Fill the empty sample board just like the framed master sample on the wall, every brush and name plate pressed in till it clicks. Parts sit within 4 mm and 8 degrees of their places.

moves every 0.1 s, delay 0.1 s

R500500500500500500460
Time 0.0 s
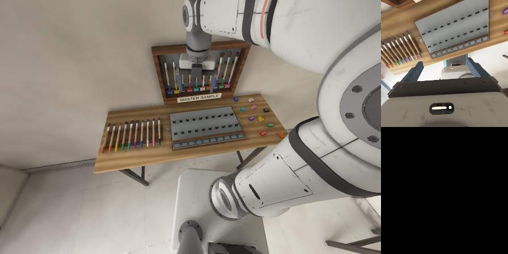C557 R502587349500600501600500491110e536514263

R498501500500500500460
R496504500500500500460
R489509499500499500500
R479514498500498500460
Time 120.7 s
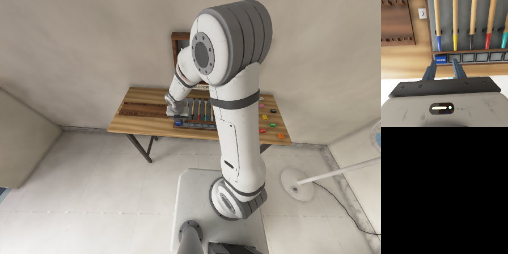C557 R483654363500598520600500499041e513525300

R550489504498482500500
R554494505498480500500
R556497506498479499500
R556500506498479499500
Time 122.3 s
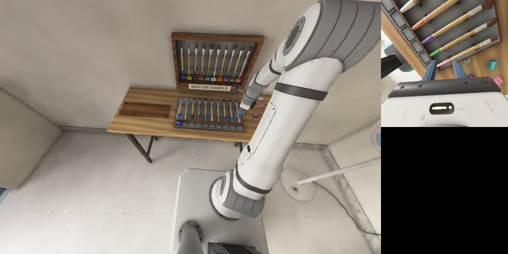C557 R578651372494600503537500593041e555528308

R558501506499479497500
R557504506500479497500
R557506507500480497500
R556511506500480496500
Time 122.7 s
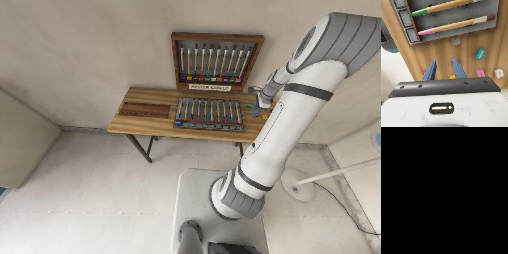C557 R602653375497600500509500600041e566534312

R552515506500481497500
R541516505500485497500
R529515503500490498500
R516512502501494498500
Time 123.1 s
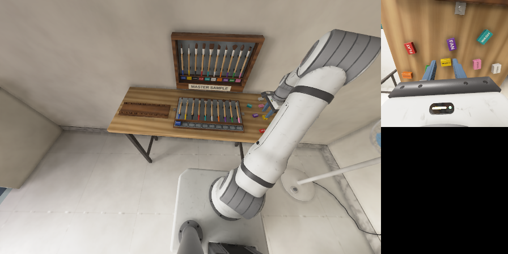C557 R618660376499600500489500599041e576542317

R506509501
R501505500
hold
R500500500
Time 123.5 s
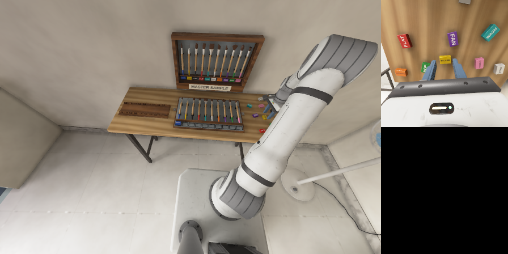C557 R618661377500600501488500599041e577543318

hold
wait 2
R500503501
R501507502
R501511502
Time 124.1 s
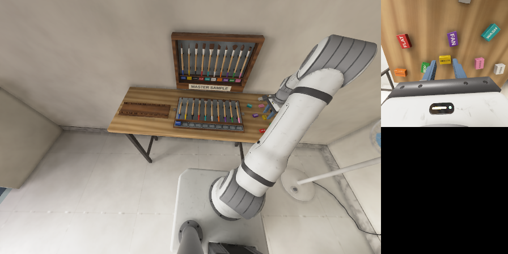C557 R619663377500600501488500599041e578544319

R501512501
R500510500
R500507500
R500503500
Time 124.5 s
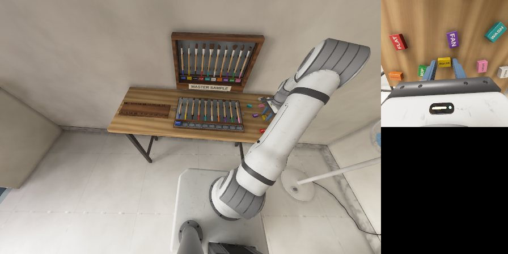C557 R619667377500600500488500599041e579546320

hold
R500500500499500500460
hold
hold
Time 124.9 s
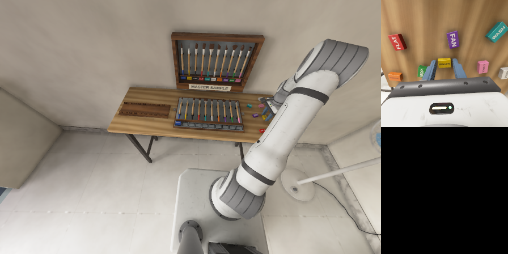C557 R619667377500600500488500599032e579546321

hold
hold
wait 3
R500495500
R500489500
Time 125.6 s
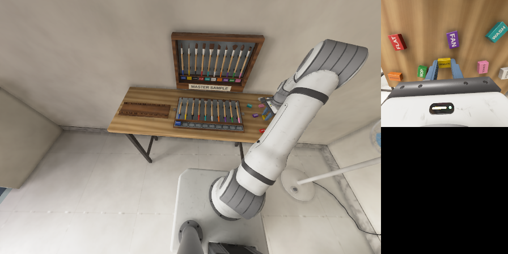C557 R619667377500600500488500599031e579546320

R498481500500501500500
R495476499500502501500
R484474498500506501500
R472475496500511500500
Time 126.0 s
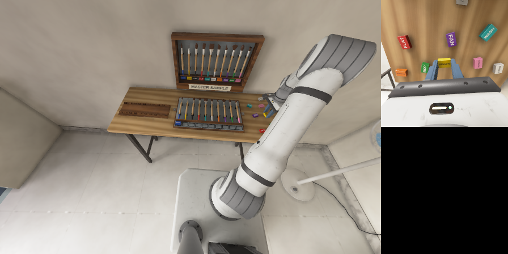C557 R614657377500600500494500600031e575541317

R458479495500516500500
R449485494500520500500
R444492493499522500500
R443497493499522500500
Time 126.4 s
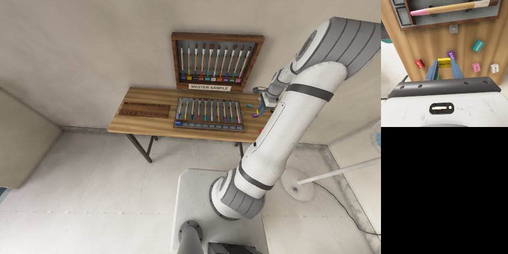C557 R596651375500600500519500598031e563532312

R443500493500522501500
R443500493500522501500
R443500493500523501500
R443500494499523500500
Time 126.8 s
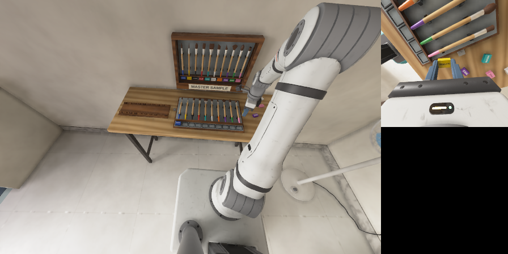C557 R569651372500600500553500585031e552528308

R443500494499522500500
R443500493500522501500
R443499493500522501500
R443499493500523501500
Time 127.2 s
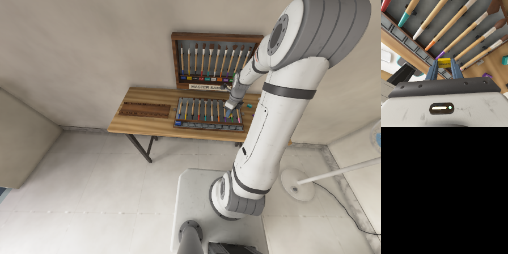C557 R548651369500600500574500567031e541525306

R443500494500523500500
R443500494500522500500
R443500494500522501500
R443500494500522501500
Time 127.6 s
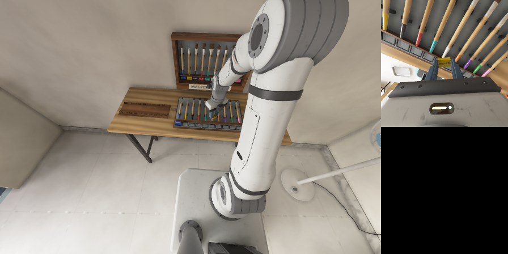C557 R525651367501600500592499540031e532524304

R443501494500523501500
R442503494500523501500
R444506495500522501500
R448508495499520501500
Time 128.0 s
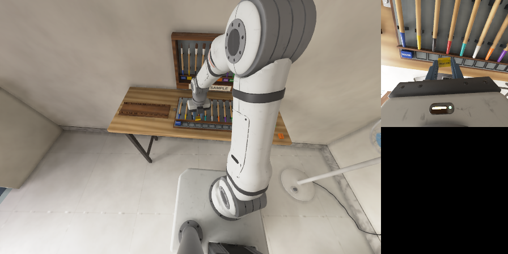C557 R501653364500600500600499509031e522525304

R458509496499516501500
R470509497500512500500
R484507499
R494505500500502501500
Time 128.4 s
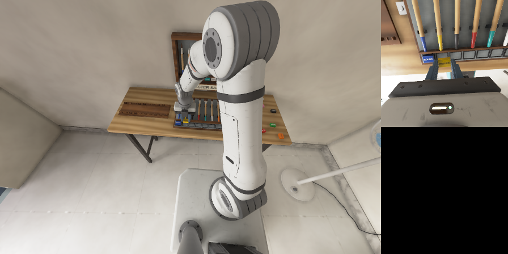C557 R487656362500600500600500491031e515528307

hold
hold
hold
R500504501
R501509501
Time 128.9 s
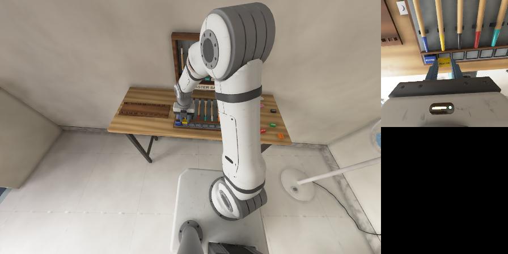C557 R487657362499600500600501491031e514529307

R501512501
R500512500
R499509500
R499506500
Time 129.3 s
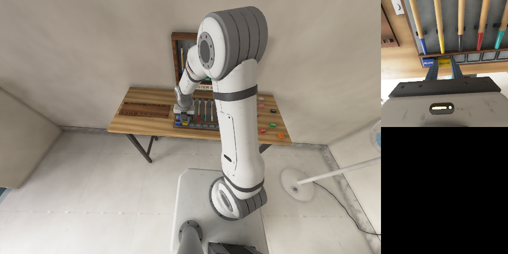C557 R487662363500600500600500491031e513531310

R500504500
R500503500
hold
hold
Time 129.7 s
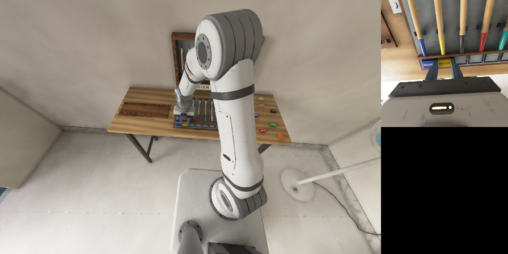C557 R487663363499600500600500491031e513531311

hold
R500500500500501500510
R500500500500501500503
hold
hold
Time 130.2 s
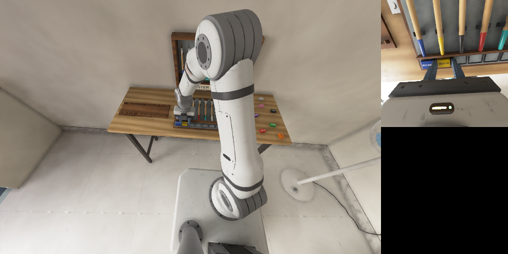C557 R487663363499600500600501490034e513531311

hold
hold
hold
hold
R500496500
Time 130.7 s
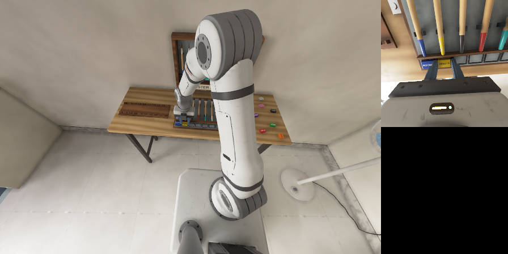C557 R487663363500600500599500490034e513531311

R500492500
R501486500
R505483501500500500507
R515481503
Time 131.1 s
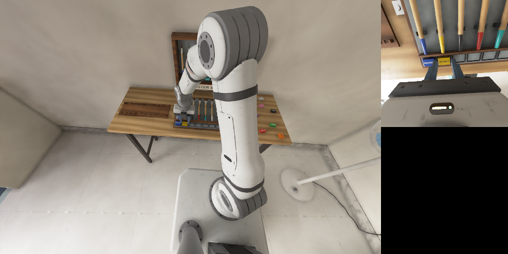C557 R488658363500600500599500490034e515529308

R527482505
R540485507
R549490509
R554495510
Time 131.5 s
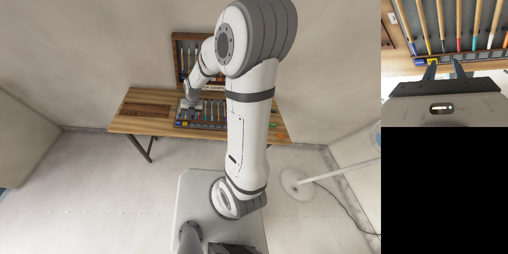C557 R506652367499600500599501490041e523526305

R556498510500501499500
R556500510
R555500510
R555500510
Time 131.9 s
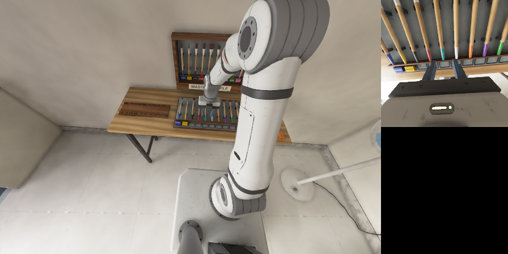C557 R526652370500600500599500489041e533525306

R556500510
R556500510501501500500
R555500511
R555500511
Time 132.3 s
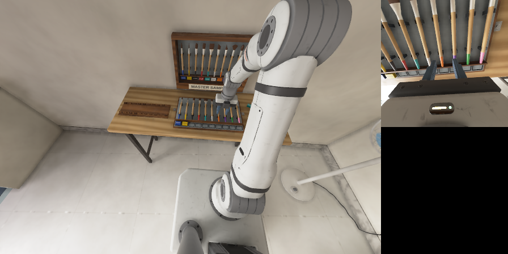C557 R550651374499600500599501488041e542527309

R555500511
R556501510500501499500
R556501510
R556500511
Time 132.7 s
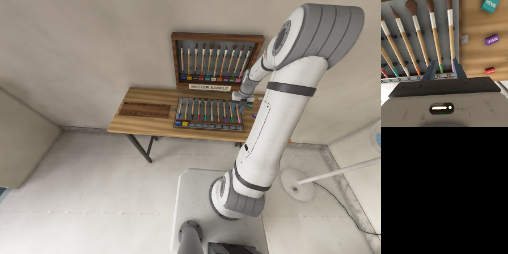C557 R576652379499600500599501487041e553530313

R555500511
R555500510500501499500
R555500510
R556500511
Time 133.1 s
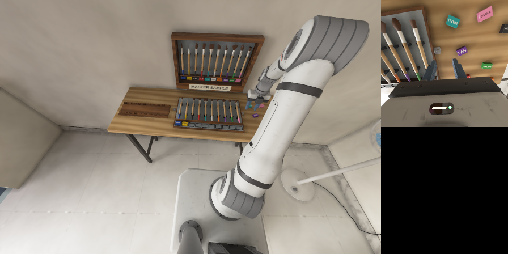C557 R599652383500600500599500487041e564536316

R555501511
R555503511
R555506510500501500500
R554510510
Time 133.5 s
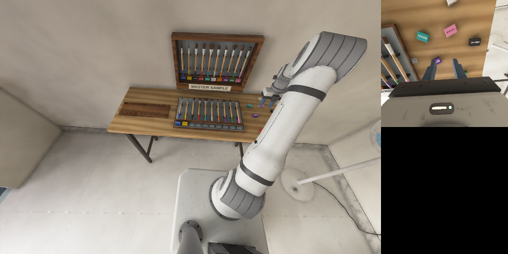C557 R622653388499600500599501486041e576545321

R551514510
R540515508
R528515505
R515512503
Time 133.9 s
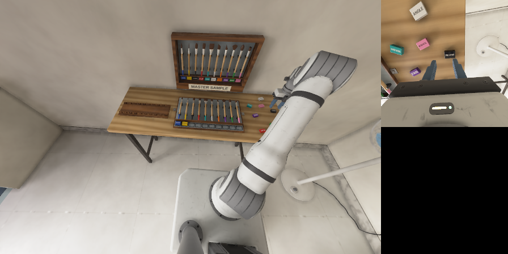C557 R637659391499600499599501486041e587557325

R506508501
R501504500
hold
hold
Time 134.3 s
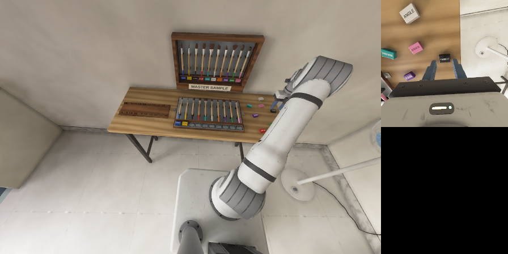C557 R638661391500600500599500486041e588558326

R500503500
R500507501501501499500
R500511501
R500512500
R500511500
